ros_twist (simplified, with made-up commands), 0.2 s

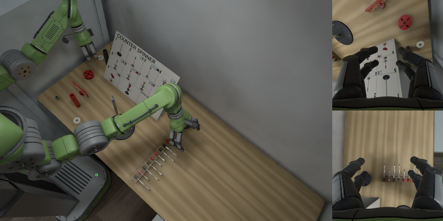R 470 -553 1058, -4 -50 -87, -100 9 0, 103, tips 18 -60 147, 18 59 147, -18 59 147, -18 -59 147. L 582 70 1032, -1 -22 -98, 56 80 -19, 44, tips 18 30 147, 18 -30 147, -18 -30 147, -18 30 147. Base. Camera 135 -578 1938, 40 17 -90, 54 -84 8

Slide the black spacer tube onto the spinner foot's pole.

right_twist: {linear: {x: 0.000, y: 0.000, z: 0.000}, angular: {x: 0.00, y: 0.00, z: 0.00}}
right_gripper: {position: 0.104}
right_thumb: {thumb_x: 0.000, thumb_y: 0.000, thumb_z: 0.000}
right_index: {index_x: 0.000, index_y: 0.000, index_z: 0.000}
right_middle: {middle_x: 0.000, middle_y: 0.000, middle_z: 0.000}
right_ring: {ring_x: 0.000, ring_y: 0.000, ring_z: 0.000}
left_twist: {linear: {x: 0.080, y: 0.047, z: 0.022}, angular: {x: 0.01, y: 0.29, z: 1.25}}
left_gripper: {position: 0.044}
left_thumb: {thumb_x: 0.000, thumb_y: 0.000, thumb_z: 0.000}
left_index: {index_x: 0.000, index_y: 0.000, index_z: 0.000}
left_middle: {middle_x: 0.000, middle_y: 0.000, middle_z: 0.000}
left_ring: {ring_x: 0.000, ring_y: 0.000, ring_z: 0.000}
cmd_vel: {linear: {x: 0.000, y: 0.000}, angular: {z: 0.00}}
